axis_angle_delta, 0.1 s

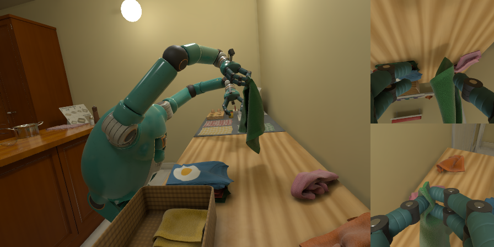R 563 -47 1146, 48 -70 -53, -85 -52 -9, 0, tips 0 -12 145, 12 4 147, -12 3 147. L 516 220 989, 11 -71 -70, 99 -1 16, 50, tips 0 34 145, 12 -33 147, -12 -33 147. Base. Camera 512 -887 1156, -24 95 -18, 97 22 -12

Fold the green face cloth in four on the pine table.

right position: 0.0 0.0 0.0; rotation: -0.65 0.59 0.48 0.1; thumb: 0.0 1.5 -0.7; index: 0.0 -1.2 -0.6; middle: 0.0 -1.3 -0.6
left thumb: 0.0 0.0 0.0; index: 0.0 0.0 0.0; middle: 0.0 0.0 0.0
base: 0.0 0.0 0.0
